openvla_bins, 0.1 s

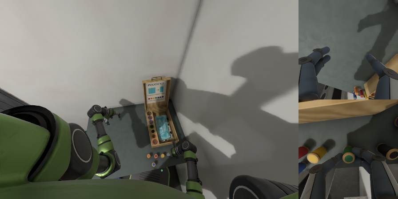R 196 460 861, 0 58 82, 99 -14 10, 20, tips 0 -20 145, 12 17 146, -12 18 146. L -315 180 911, 0 58 82, 82 -46 33, 89, tips 0 53 146, 12 -53 147, -12 -52 147. Base. Camera 1016, 0 -58 -82

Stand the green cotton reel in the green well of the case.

128 123 122 128 128 128 12 128 128 128 128 128 128 128 128 128 128 128 128 128 128 128 181 128 128 128 128 128 128 128 128 128 128 128 128
